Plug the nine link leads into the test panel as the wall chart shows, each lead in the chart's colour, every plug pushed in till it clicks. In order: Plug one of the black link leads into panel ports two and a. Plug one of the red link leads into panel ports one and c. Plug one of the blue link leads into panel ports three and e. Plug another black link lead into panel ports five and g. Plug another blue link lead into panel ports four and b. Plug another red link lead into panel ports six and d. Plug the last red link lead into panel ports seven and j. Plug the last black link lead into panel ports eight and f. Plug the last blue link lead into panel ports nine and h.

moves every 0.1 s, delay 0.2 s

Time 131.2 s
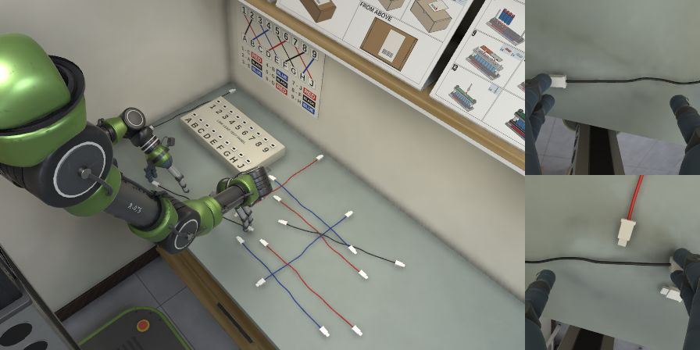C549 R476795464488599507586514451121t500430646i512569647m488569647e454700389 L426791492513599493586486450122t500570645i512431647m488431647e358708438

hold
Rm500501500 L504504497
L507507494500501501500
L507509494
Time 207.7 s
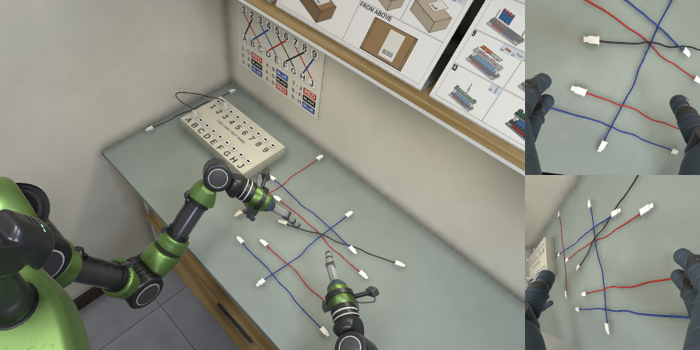C549 R552772393511566574543564437122t500430645i512569646m488569646e486780297 L510774443536593511585472454122t500570646i512431647m488431646e422774394

R509529487465485500500 L506527482494517513500
R504529493465485504500 L506526481494516513500
R499527497466486506500 L507523482494515512500
R496523500471488507500 L506519484494513510500
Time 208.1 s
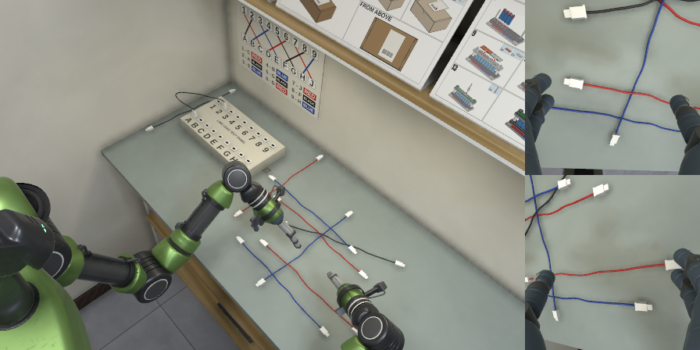C549 R557782387503589545557536426122t500430645i512569646m488569646e498775304 L513784437522598499577482439122t500570646i512431647m488431646e428771397

R493517502477490506500 L505514486495510507500
R494510502486493504500 L502508491497506504500
hold
hold
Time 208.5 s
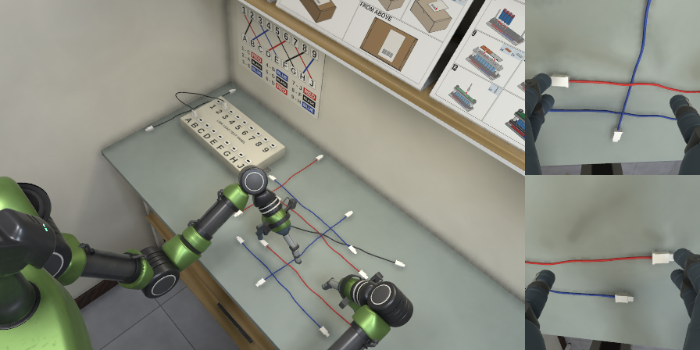C549 R556790386492599515565516426122t500430645i512569646m488569646e507769315 L515790432510599491570486430122t500570646i512431647m488431646e433768399

L499500499
R499499500
hold
hold
hold
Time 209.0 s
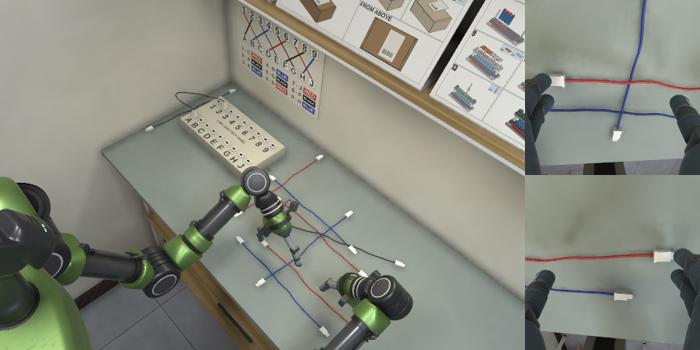C549 R555791387490599511567514427122t500430645i512569646m488569646e508767317 L515791431509599490569486429122t500570646i512431647m488431646e434768399

R498500501 L498500500
L498500501
hold
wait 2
R495502504499500500500 L502504495
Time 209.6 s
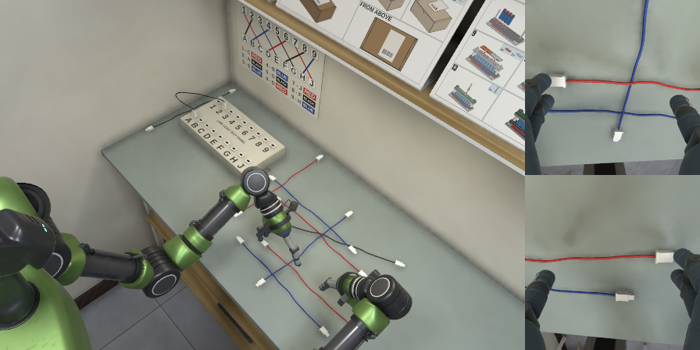C549 R555791387490599511567514427122t500430645i512569646m488569646e508767317 L514791431509599490569486429122t500570646i512431647m488431646e434768399

R491505508 L505508492500501500500
R491506508 L505510492
R494506505 L503508495
R497505501 L501506498
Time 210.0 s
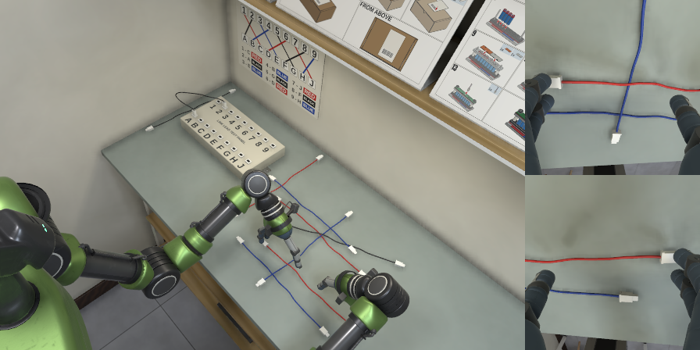C549 R553792389490599510567514427122t500430645i512569646m488569646e508767317 L515793430509599490568486428122t500570646i512431647m488431646e434768398

R499505500 L500505499
R499505499 L499505500
R499506499 L499505500
R499506499 L499506500
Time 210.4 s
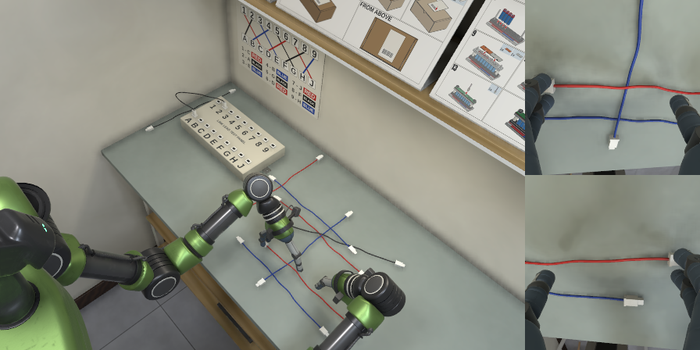C549 R552794389490599510567514427122t500430645i512569646m488569646e507767318 L516795429509599490568486428122t500570646i512431647m488431646e434768398

R499507499 L499506499
R499507499 L498507499
R498508498 L498509499
R498509498 L498512499i500501500
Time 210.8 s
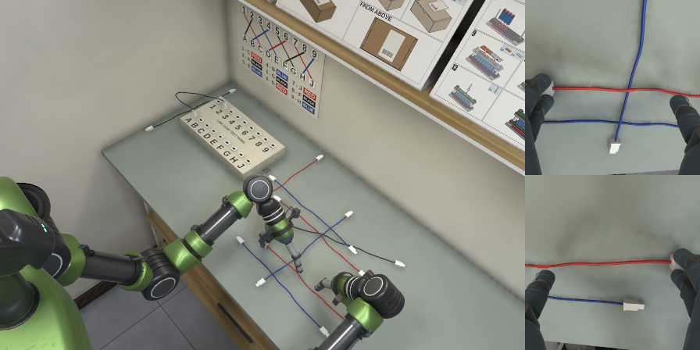C549 R552796389490599510567514427122t500430645i512569646m488569646e506768317 L516797430509599490568487428123t500570646i512430647m488431646e433768397

R498512498 L498514498
R498514498 L497516498m500501501
R498516498i500499501 L497518498i500502501
R498518498m500499501 L497519498
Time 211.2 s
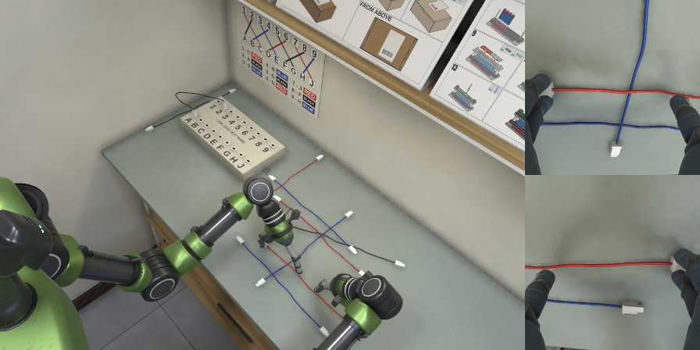C549 R552798389492599510567512427123t500430645i512570646m488570646e506768317 L516798430508599492568489428123t500570646i512430646m488430646e433768397

R498518497 L497520498
Li500503502m500502502
R499514498 L497517499
R499509498 L497512499m500503502
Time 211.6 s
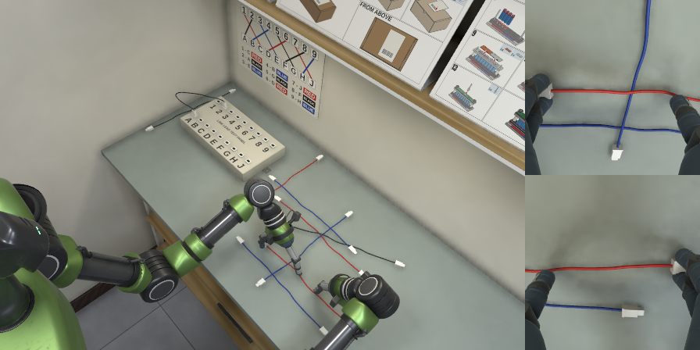C549 R552799389494600508568510427123t500430645i512570646m488570646e505768317 L516799429507600495568491427123t500570646i512429646m488430646e434768396

R500502499i500498502m500498502 L497506500i500504502
R500497499 L498500500m500503502
R500492500 L499495500
R500489500503500503500i500498501m500498501 L500492500
